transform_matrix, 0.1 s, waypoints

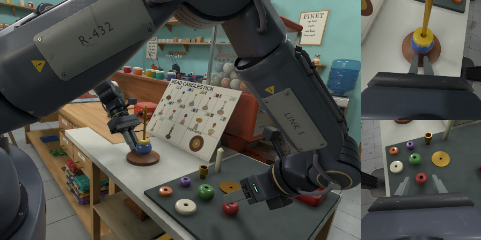R 520 -315 71, 12 70 -71, 99 -17 0, 59. L 506 130 34, 14 -63 -76, -98 -21 0, 13. Base. Camera 103 -543 355, 66 71 -26, 75 -66 9
right matrix: 0.122 0.986 0.116 0.520 0.699 -0.168 0.695 -0.315 0.705 -0.004 -0.709 0.071; gripper: 0.059
left matrix: 0.157 -0.978 0.140 0.506 -0.744 -0.210 -0.634 0.130 0.650 -0.004 -0.760 0.034; gripper: 0.013
base: 0.000 0.000 0.000

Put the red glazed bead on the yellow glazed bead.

right matrix: 0.117 0.986 0.120 0.521 0.697 -0.168 0.697 -0.316 0.707 0.002 -0.707 0.071
left matrix: 0.174 -0.976 0.134 0.505 -0.749 -0.220 -0.625 0.130 0.639 0.009 -0.769 0.026
base: 0.000 0.001 0.000
